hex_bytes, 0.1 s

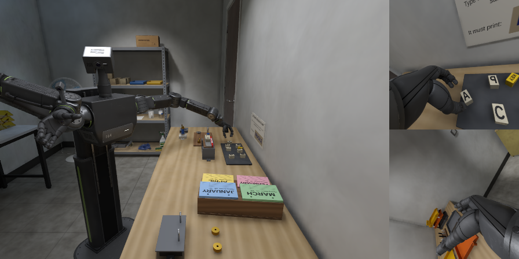R -350 158 538, 77 -2 -64, -59 38 -72, 81, tips 13 -10 103, 18 89 104, 3 90 105, -11 90 102, -24 88 86. L 243 498 1461, 17 95 -26, -83 -1 -56, 42, tips 13 -12 104, 20 -66 105, 6 -66 105, -8 -33 55, -18 -33 50. Base. Camera 566, 0 29 96, 100 0 0

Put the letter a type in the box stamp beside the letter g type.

8008008008008008000008008008008008008008008008008008008008008008008008008008008008007BA800800800800800800800800800800800800800800800800800800
